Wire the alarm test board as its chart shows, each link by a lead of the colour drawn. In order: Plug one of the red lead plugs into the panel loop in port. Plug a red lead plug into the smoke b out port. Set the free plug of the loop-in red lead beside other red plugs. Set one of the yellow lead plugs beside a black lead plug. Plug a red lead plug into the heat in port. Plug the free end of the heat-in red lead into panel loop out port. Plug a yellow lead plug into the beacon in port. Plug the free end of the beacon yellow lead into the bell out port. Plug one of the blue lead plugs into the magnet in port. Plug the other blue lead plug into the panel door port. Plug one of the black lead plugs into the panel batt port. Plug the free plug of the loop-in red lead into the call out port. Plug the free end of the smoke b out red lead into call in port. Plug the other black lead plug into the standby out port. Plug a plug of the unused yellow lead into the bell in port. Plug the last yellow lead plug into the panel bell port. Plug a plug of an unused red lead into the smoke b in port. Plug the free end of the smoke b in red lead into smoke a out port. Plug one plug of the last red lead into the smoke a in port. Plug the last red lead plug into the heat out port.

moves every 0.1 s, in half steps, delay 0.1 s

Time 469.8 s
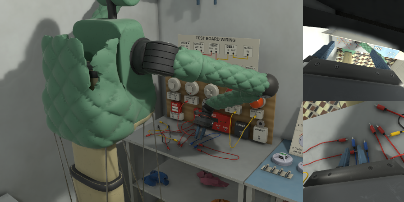C520 R556724672462582457425500566024e621618593 L583534752500600500575500434110e457497738

R480532480
R487520487
R494506495
R497500497
hold
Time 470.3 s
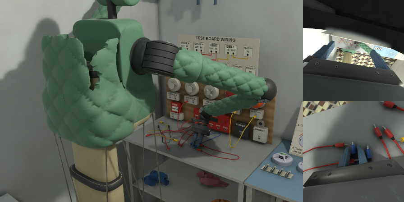C520 R552733667463582457425500566024e620622592 L583534752499600500575500434110e457497738

R497498500500500500476
hold
hold
hold
hold
hold
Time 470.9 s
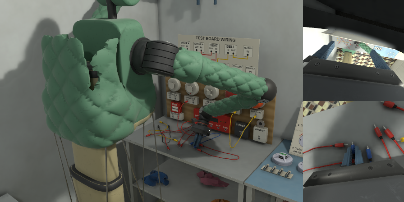C520 R552733667462582457425500566011e619623592 L583534752500600500575500434110e457497738

R488480498501508498500
R484462494505520494500
R503448484510540488500e529470441
R527444471511558483500e537460406
R545446462511570481500e537458385
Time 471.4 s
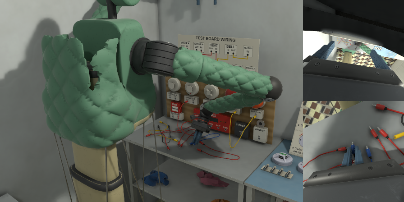C520 R553724664460587472444501583011e625616579 L583534752500600500575500434110e457497738

R552450460510572482500e528460383
R558458459507572482500e520462389
R563464459503574484500
R566474459499574489500
R570482457499576492500
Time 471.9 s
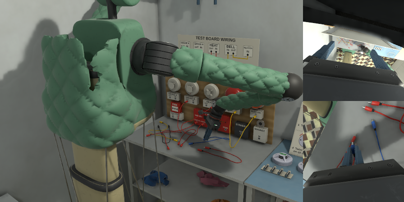C520 R569714654465594502506500600011e631606548 L583534751500600500575500434110e457497738

R573492457500576494500
R577496455500578497500e491484409
R580498455500576500500e489484417
R581500453500576500500e486486423
R580502455500574500500e484490429
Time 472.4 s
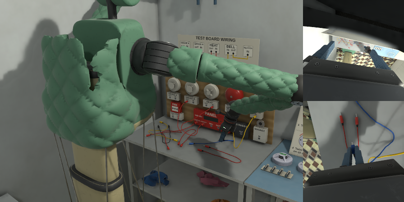C520 R588714644474594521562500579011e629602527 L583534752500600500575500434110e457497738

R580502458501576498500e485488437
R579502465503574500500e484494447
R579502475504574501500e485502459
R580502489507576501500e489506473
R576504503511576499500
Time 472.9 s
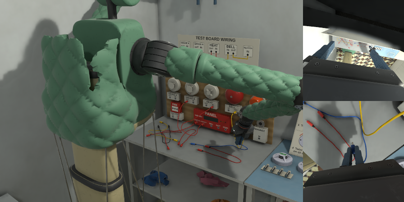C520 R609715636492594534597500523011e625599509 L583534752500600500575500434110e457497738

R573504522517576499500
R569502539518574497500
R566504555521574494500
R567506567522570490500
R566520577520560488500e499578570
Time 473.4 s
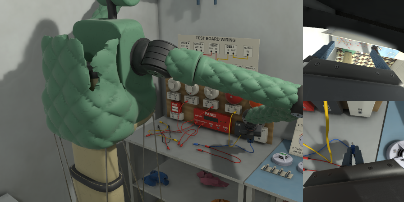C520 R628717645520587545591500459011e623606508 L583534752499600500575500434110e457498738

R567530579516548487500e500578584
R551532567509532492500
R531526544504514495500
R513514522
R504504508
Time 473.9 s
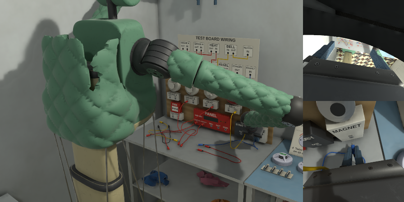C520 R641724660539581544575500434011e622621522 L584534752499600500575500434110e457498738

R499498504
hold
hold
hold
hold
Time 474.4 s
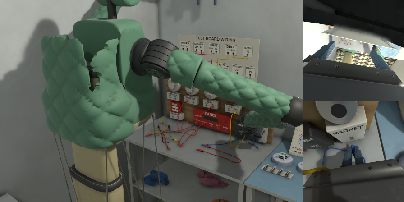C520 R642725661539581544575500434011e622622524 L583534752500600500575500434110e457497738

hold
hold
hold
hold
R503498503501502498500
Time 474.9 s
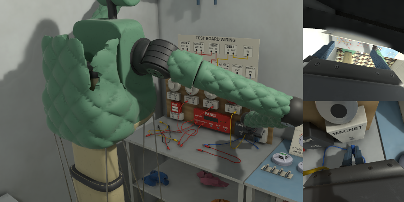C520 R642725661539581544575500434011e622622523 L583534752500600500575500434110e457497738

R508498506
R509498511501502498500
R510496513
R508496512
R509494511
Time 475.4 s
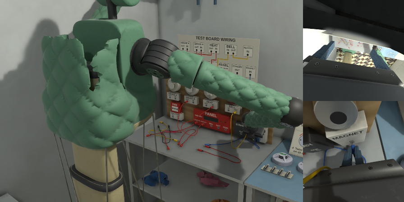C520 R644725663540581544574500433011e622623525 L584534752499600500575500434110e457497738

R513496513
R516496518
R516496516
R509496511
R506496505
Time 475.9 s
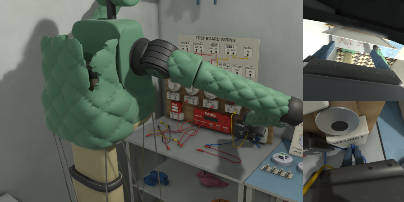C520 R645725665539581543574500433011e622623527 L583534751500600500575500434110e457498738

R503496503
hold
hold
hold
hold
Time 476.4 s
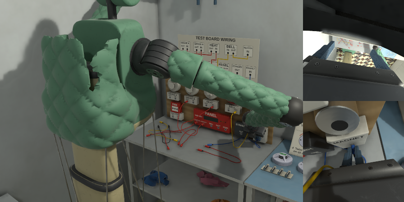C520 R645725665539581544574500433011e622623527 L583534752499600500575500434110e457498738

hold
hold
R498496499
R495496496
R494494495
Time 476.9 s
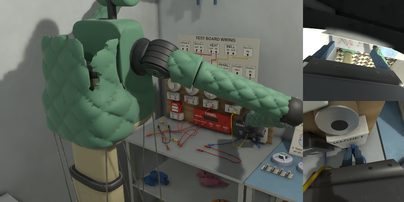C520 R645725665539581544574500433011e622624527 L584534752499600500575500434110e457498738

hold
hold
hold
hold
hold
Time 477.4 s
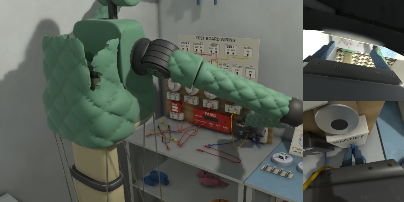C520 R645725665540580544574500433011e622624526 L583534752500600500575500434110e457497738

hold
R494494495500500500518
hold
hold
hold
R494488495
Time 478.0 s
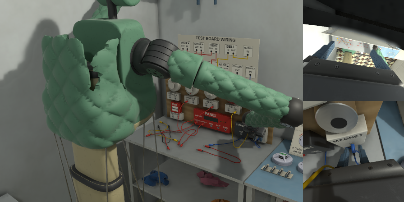C520 R645725664540580545574500433029e622623525 L583534751500600500575500434110e457497738

R483470486e505486497
R469444471498496499500e508466475
R452418455498488499500e506448450
R440406444500476500500e501438433
R434398439500466500500e499426423
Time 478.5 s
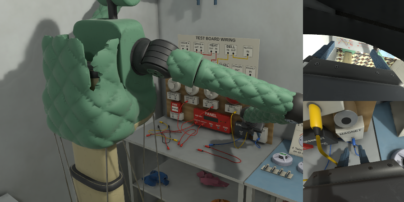C520 R638713657538580546578499437029e623617518 L584534752499600500575500434110e457497738

R425400440500456500500e495422425
R419404445499448502500
R411414454499442502500
R395424467499432502500
R381440483499424502500
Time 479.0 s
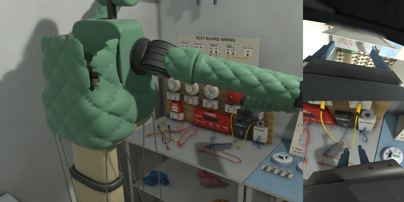C520 R618689643515581557597499475029e621596497 L583534751500600500575500434110e457497738

R375458502499420502500
R375474515499420502500
R376490526500420500500
R386502533500420500500e534518581
R397516539499418502500
